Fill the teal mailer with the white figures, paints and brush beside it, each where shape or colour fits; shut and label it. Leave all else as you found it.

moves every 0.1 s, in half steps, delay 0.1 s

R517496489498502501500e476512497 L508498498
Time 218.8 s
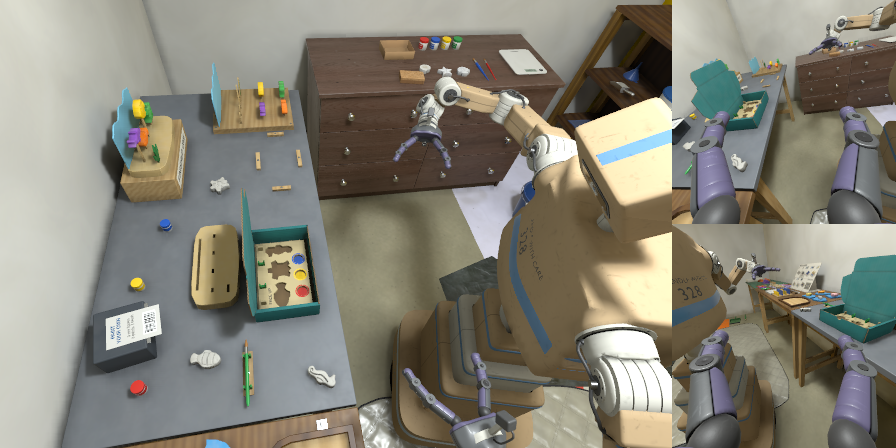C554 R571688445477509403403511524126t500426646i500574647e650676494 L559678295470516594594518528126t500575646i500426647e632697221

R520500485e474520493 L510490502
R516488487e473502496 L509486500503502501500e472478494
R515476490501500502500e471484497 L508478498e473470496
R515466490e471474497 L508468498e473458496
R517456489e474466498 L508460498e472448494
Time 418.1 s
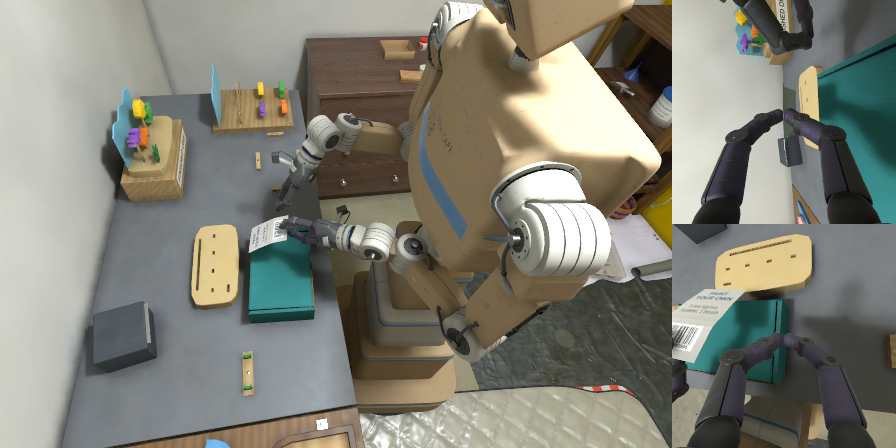C554 R473702404452582469484527595000t500492645i500506646e562671444 L482691377411531532533594502000t500507646i500493647e576673313

B489505519
hold
hold
hold
hold
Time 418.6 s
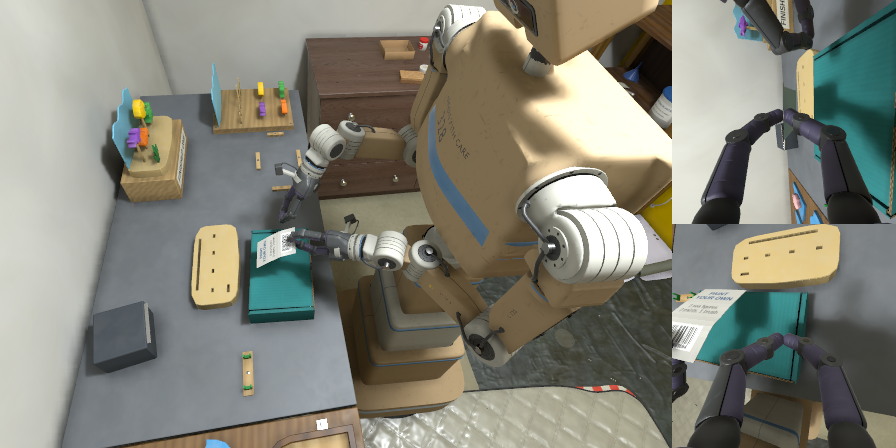C554 R476702398454582466480527594000t500492645i500506646e563671440 L485691371409531528534594503000t500507646i500493647e586673310

hold
hold
hold
hold
L502512499
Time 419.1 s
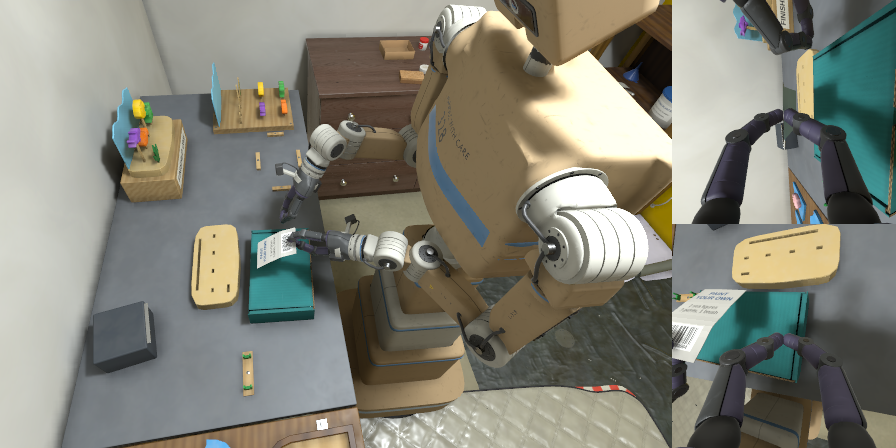C554 R476702398454582466480527594000t500492645i500506646e563671440 L486691371409531528533594503000t500507646i500493647e586673310

L504522498
Re489500510 L503516496
Re480500522 L504504498
Re473500525
R502498499e471498526
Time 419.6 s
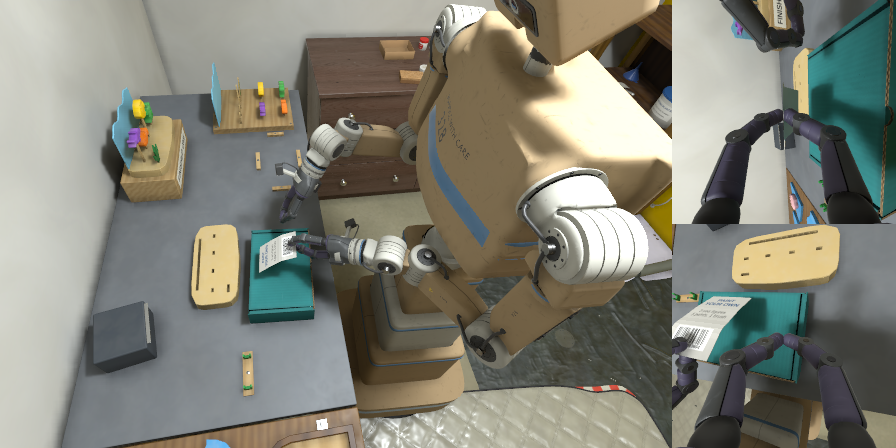C554 R476702398454582467480527594000t500492645i500506646e561671442 L486695371409531528533594503000t500507646i500493647e587673310

Re467496528
R493500486497496495500 L501510497
R479506464493492486500 L502528495
R466510439486488478500e436470432 L500536496501500497500
R459512420484486474500e402454454 L498534496
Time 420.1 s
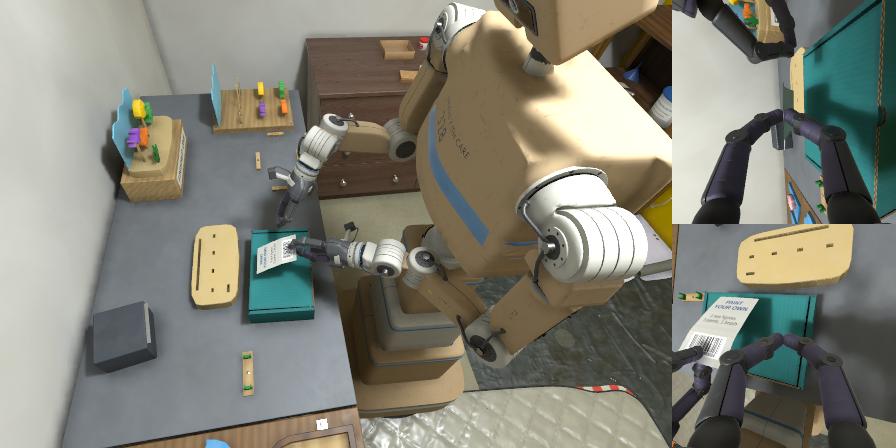C554 R473703393461584462478532592000t500492645i500506646e552669442 L486699370409531527534594504000t500507646i500493647e587673310

R467514418484486474500e404450475 L497528499501500493500
R481518424484490477500 L502526499501500488500
R497520432485494480500 L507524501502500479500
R506524443488496486500e464472487 L509522500503500467500
R508524460492498493500 L505518502504500460500
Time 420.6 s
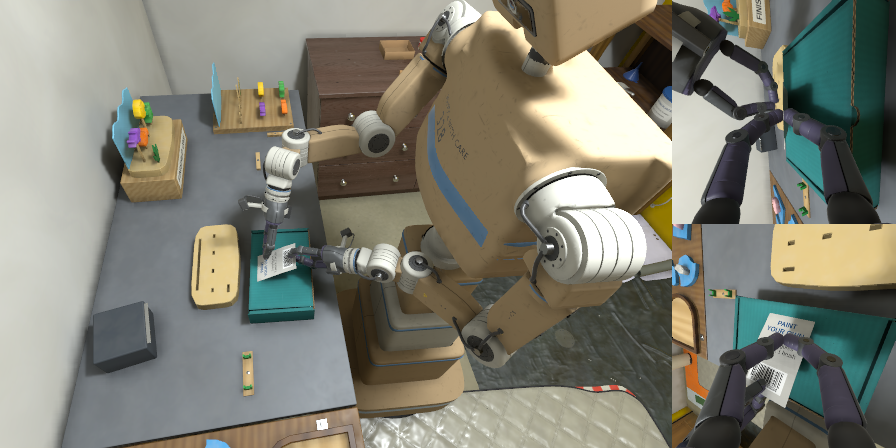C554 R467709372484584448479549585000t500492645i500506646e532658433 L486708370414543528546589505000t500507646i500493647e586673310

R503526480496498497500 L504514503506502459500
R504524494499500498500 L501508502504502469500
R503522501
R504520503
R504516503 L503496501
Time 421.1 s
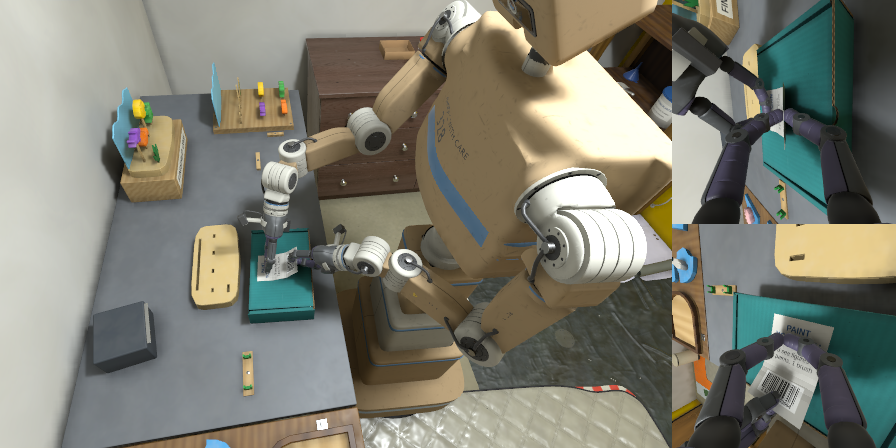C554 R468716368487583446479551583000t500492645i500505645e529656433 L486711370428562530567574507000t500507646i500493647e582673311

R503514501
hold
Ri500501501
R504506498500500500500i500502502
Rt500504499
Lt500489495i500516492e486498487
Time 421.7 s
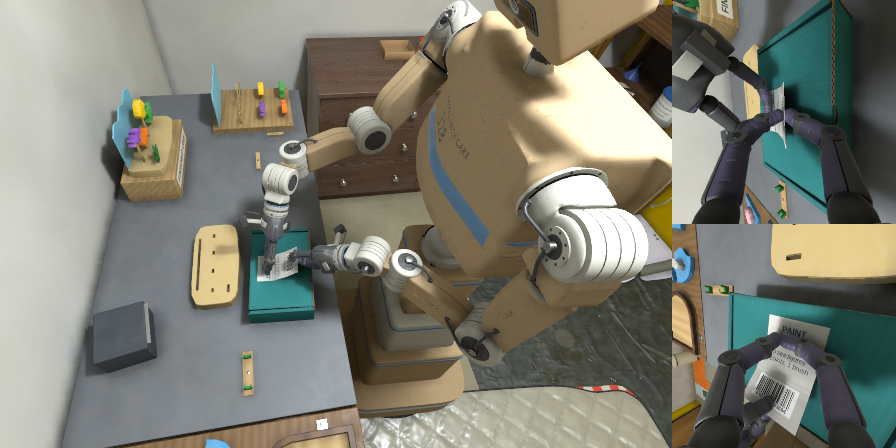C554 R467717368486583445479551583000t500490646i500502643e529655433 L486711370428562530567574507000t500507646i500493647e581673311

Rt500503498i500503501 Lt500479489i500529482e472496472
Rt500503498 Lt500471481i500540470e461492464
Lt500474483i500537473e459490465
R506506499i500504502 L502496499500500491500t500489494i500518491e465490475
Rt500503499 L500496500503500480500t500502500i500499500
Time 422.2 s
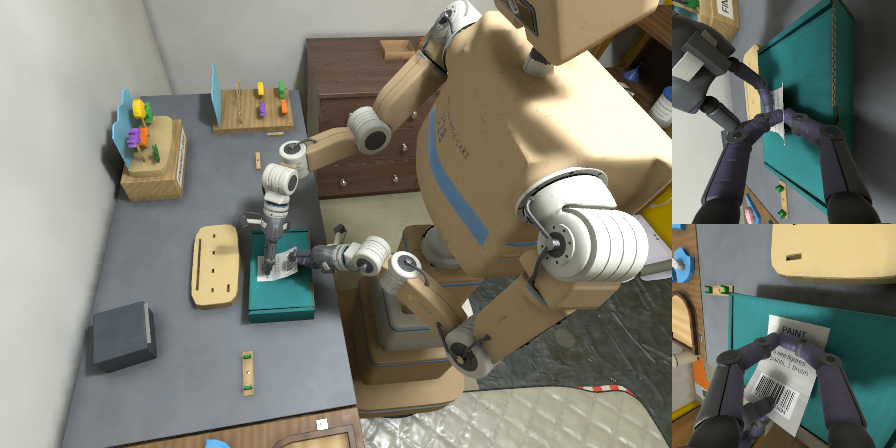C554 R467717368486583445479551583000t500489645i500502643e529655433 L486711370427562530566574507000t500505645i500494646e574671304

L496496500503500471500t500504500i500497500
L494496501502500465500t500505500i500495500
Rt500502499 L493496499504500464500t500510500i500490500
R504506500i500504502 L495500498505500466500t500511501
L497502499502500470500t500510501i500494501
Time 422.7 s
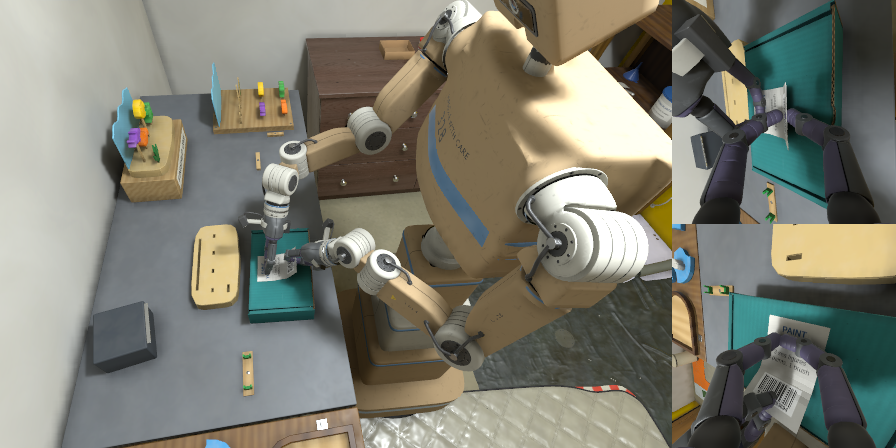C554 R467717368486583445479551583000t500489645i500502643e529655433 L485711370445578532583555510004t500511645i500490646e570671310

L500502500502502474500t500506501e477490559
Ri500505502 L504502500503502480500
Rt500502499 L510502502502500486500
L515502503t500501500
L521502502498502501500t500501500
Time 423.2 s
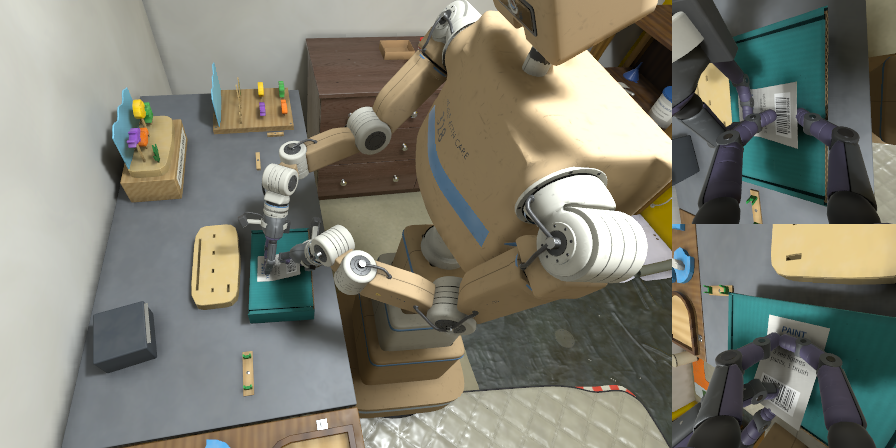C554 R467717368486583446479551583000t500489645i500501642e529655433 L485713370463587534593535511018t500519646i500484647e567669323

Ri500506503 L526500502497502508500
L529498503499500512500
L526496502498500514500t500499500
Rt500502499 L524496503498500517500t500498500
L520498503499500512500
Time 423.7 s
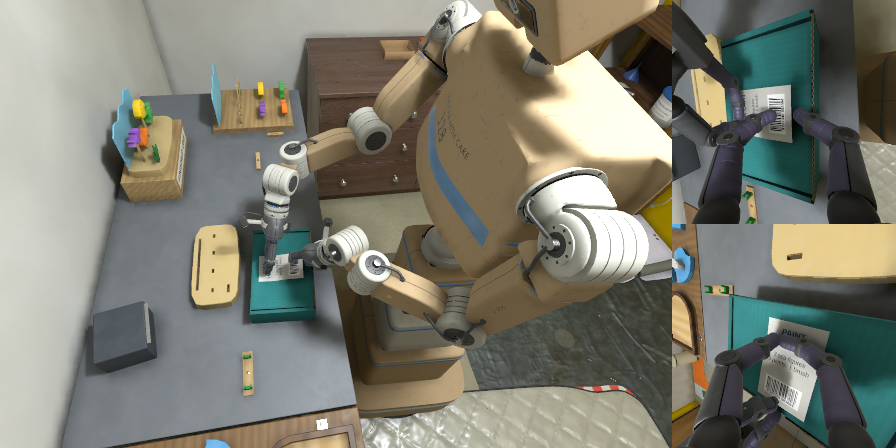C554 R467717368486583445479551583000t500488645i500501642e529655433 L491713371457584533590542510019t500519646i500484647e572671316

L512498501501502506500
Lt500499500
hold
hold
hold
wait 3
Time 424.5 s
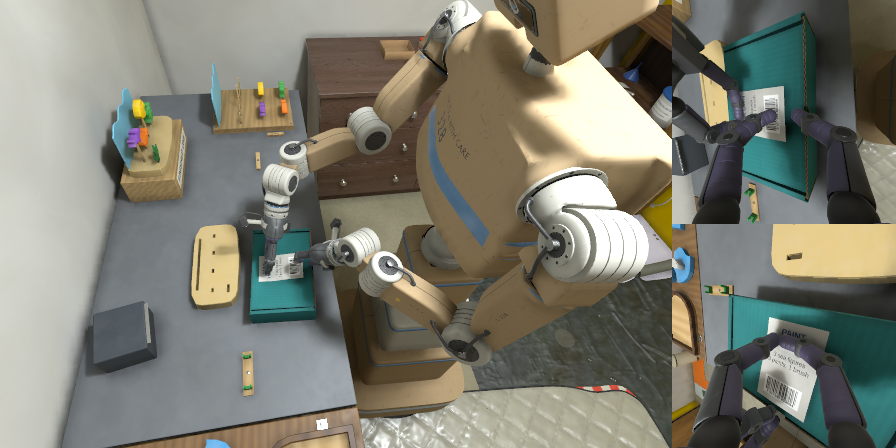C554 R467717368486583446479551583000t500488645i500501642e529655433 L493713371453582533588547509016t500517646i500484647e574671310

Rt500502499
hold
Ri500507503
hold
hold
hold
hold
hold
hold
hold
hold
hold
hold
Rt500501500
hold
hold
Rt500502499
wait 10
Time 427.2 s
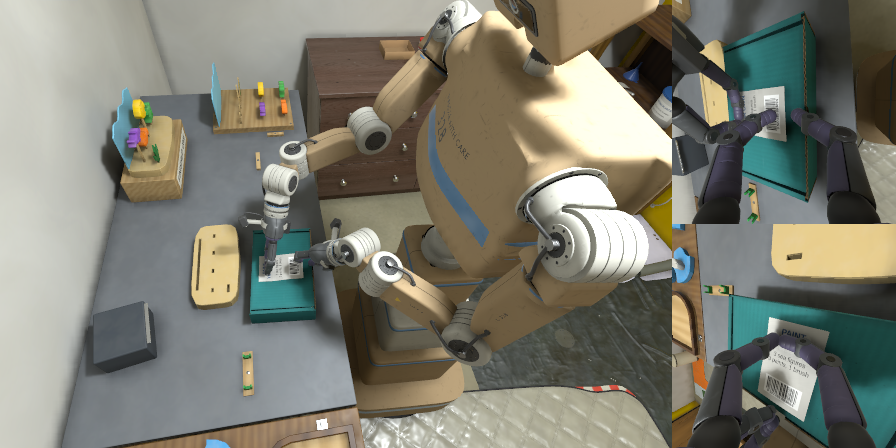C554 R467717368486583446479551583000t500488645i500501642e529655433 L493713371453582533588547509016t500517646i500484647e574671310

hold
hold
hold
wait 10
R503492501501500502500 L515502503498500519500
R501482502501500506500 L530506505497500538500
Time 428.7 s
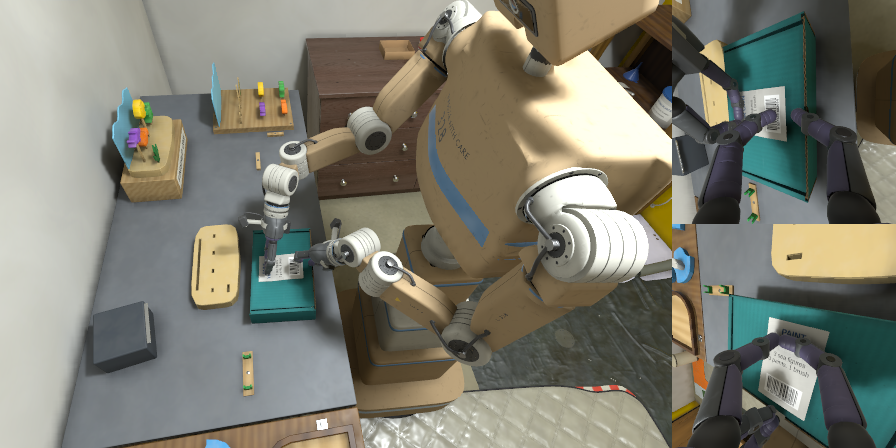C554 R467717368486583446479551583000t500488645i500501642e529655433 L493713371451581533587549509016t500517646i500484647e574671310

R498480501504502516500t500504499i500502501 L542512499497500547500
R496486500507504528500t500509497i500490495 L546514497496500549500e530502480
R496492500508506532500t500495502i500505502 L544518493494498550500
R496500500506504529500t500496502i500504503 L538524494493496544500
R493510499504502521500 L525532492495498534500
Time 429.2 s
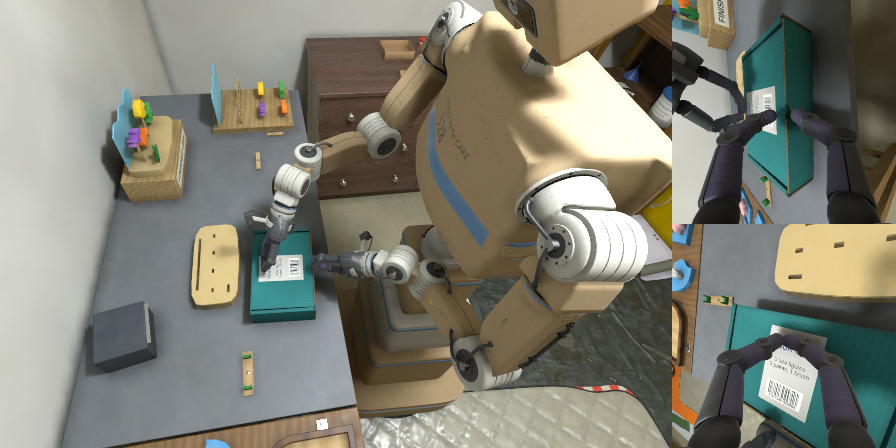C554 R466715368469581451472542586000t500490645i500506645e536661436 L502717370422555530560580507016t500516646i500484647e578671298

R493514499i500501501 L510538488497498520500
R496512500t500501500i500497500 L498536487
Rt500502500 L491524491500500500500
R507504501t500503500i500501502 L492510493
R521504502500500500500t500500499i500503501 L496502497
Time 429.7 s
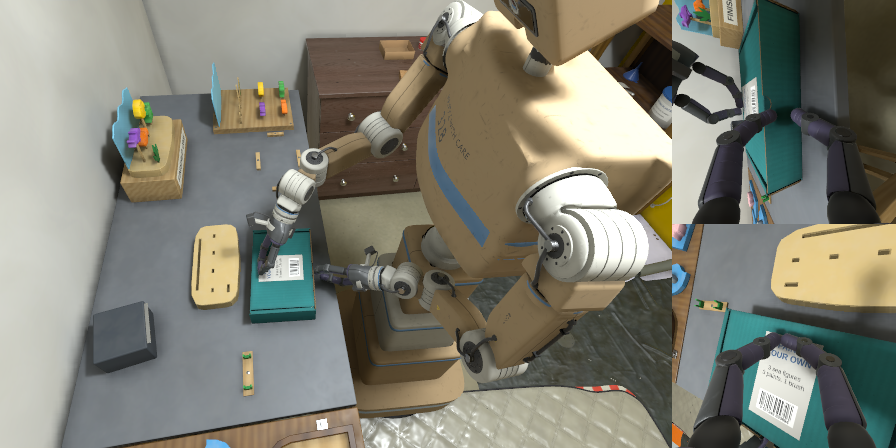C554 R464717368463579452470539587000t500488646i500503645e537662437 L503725368416546529549587505015t500516646i500484647e582672301

R536504504t500505497i500495497 Li500499500
R544504507t500507496i500493496
R546504506t500506498i500495498e530516518
R546502506t500502500i500501501e528516519
R548502507t500501500e532516518 Li500497501
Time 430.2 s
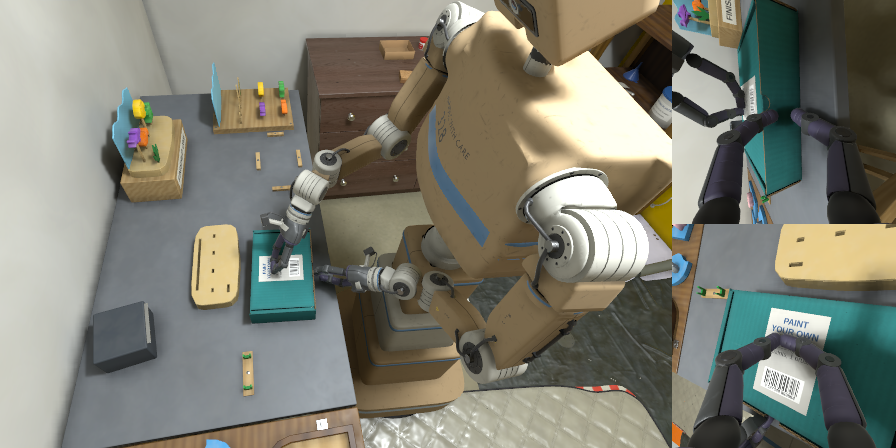C554 R473717368462579452469539587000t500489645i500502644e544666441 L503725368416546529550587505014t500516646i500486646e582672301

R548504507t500501501i500504503
R548504507
R548504507t500502500 Li500496501
R545506508t500504500i500503502
R539506507
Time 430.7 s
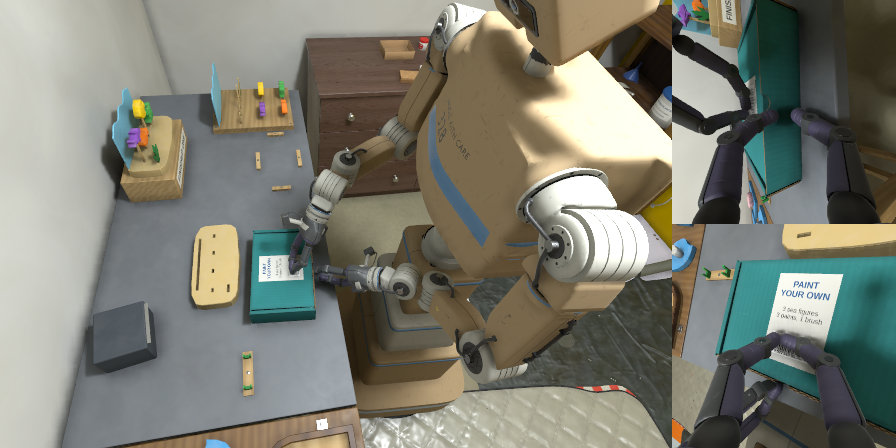C554 R485717369462579451469539587000t500489646i500503645e553670445 L503725368416546529550587505014t500516646i500486646e582672301

R531504504t500505500 Li500495502
R518506504t500502498i500501500
Rt500504497i500498499
hold
Li500494502
R504496503t500501499i500502501 L505494497
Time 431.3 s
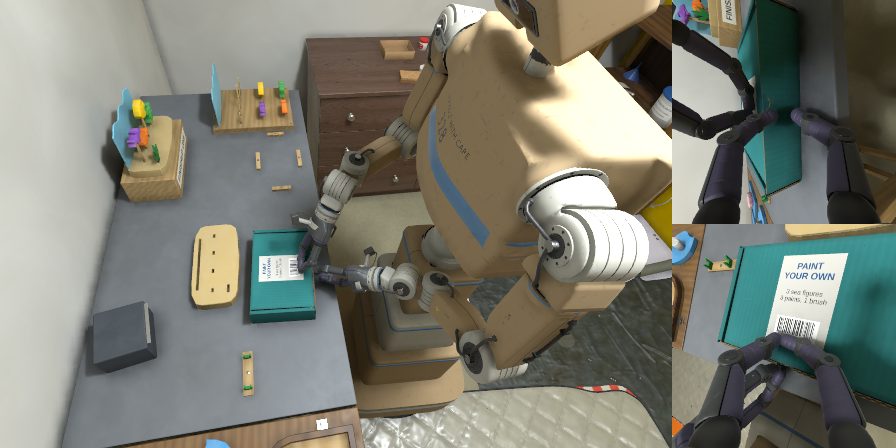C554 R489717370462579451469539587000t500490646i500502645e557671448 L503725368416546529550587505014t500516646i500485646e582672301

R505484504t500488501i500517503 L516488492
R500466509503502501500t500474501i500535503e496498502 L527478482t500511500i500483501
R496450522506502504500t500467500i500539501 L535464468t500523500i500476499
R491444543511504508500 L538452451t500525500i500477499
R484444565517506511500 L536442434i500485499e521476422
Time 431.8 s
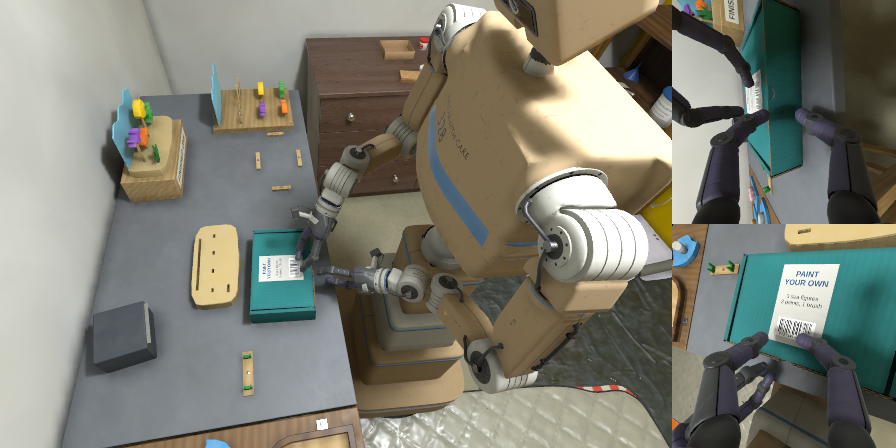C554 R489711372462580453470537588045t500468647i500529648e558671448 L507721363416547528550586505038t500526646i500471648e585671295

R477446582521506514500i500505499 L531436425i500494499e517466415
R473446592523508515500t500499500 L527434421t500503500e520460416
R473448597525508514500t500501500 L524440429e520458425
R473448597526508516500 L520448438e514460436
R477454586522508516500 L513466460
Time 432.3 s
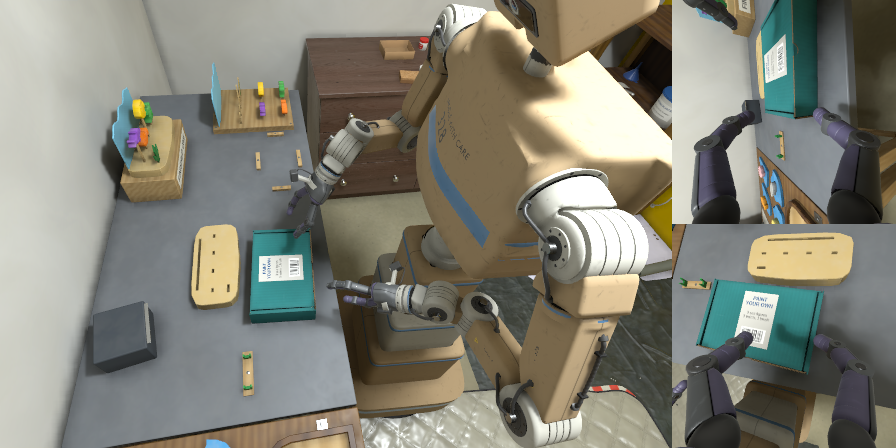C554 R483697394449581471472516595072t500455646i500543647e558671455 L515705344416547529550586505069t500543646i500457647e591661273

R478462572518506513500 L507484483
R487474549513504507500 L504494498
R495486525506502504500
hold
hold
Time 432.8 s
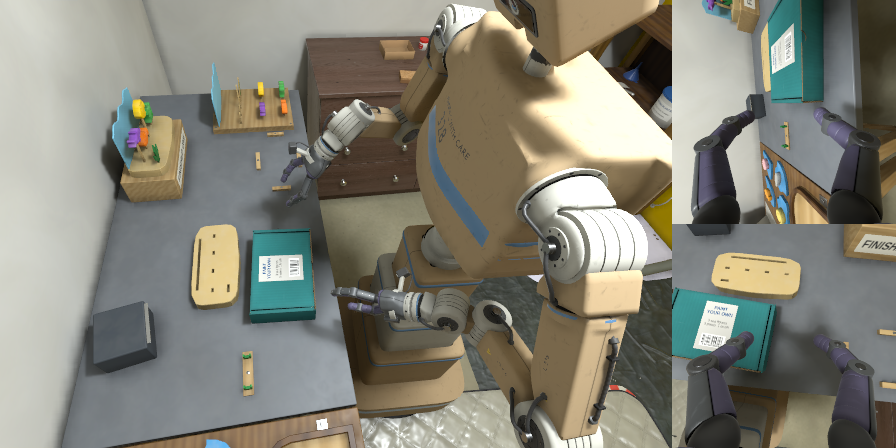C554 R478689410441579485475500597071t500456646i500543647e556671461 L517701339416546529550587505070t500543646i500457647e592658268

hold
hold
hold
hold
hold
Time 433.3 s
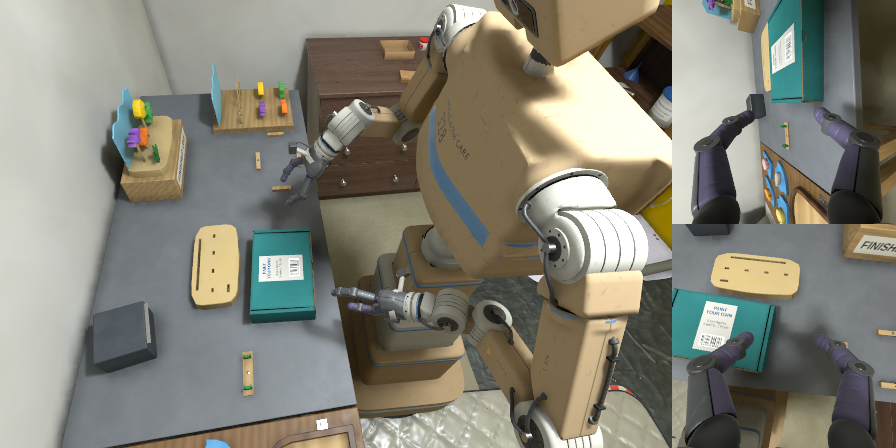C554 R478689410441579485475500597071t500456646i500543647e556671461 L517701339416546529550587505070t500543646i500457647e592658268

hold
hold
hold
hold
hold
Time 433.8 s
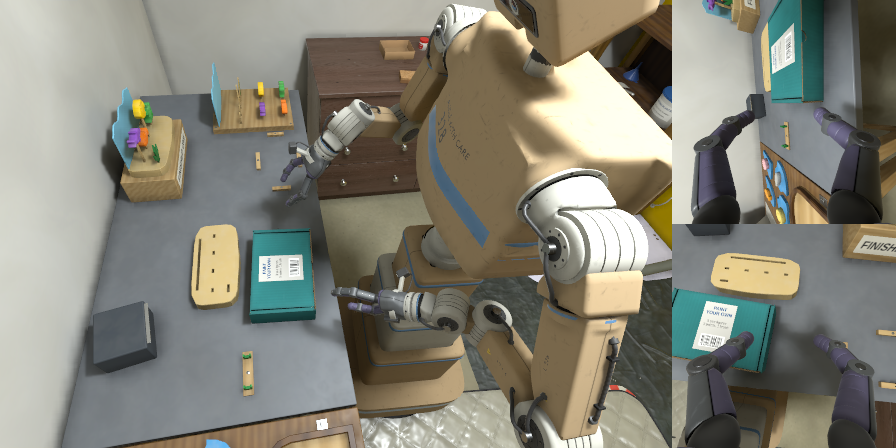C554 R478689410441579485475500597071t500456646i500543647e556671461 L517701339416546529550587505070t500543646i500457647e592658268

done
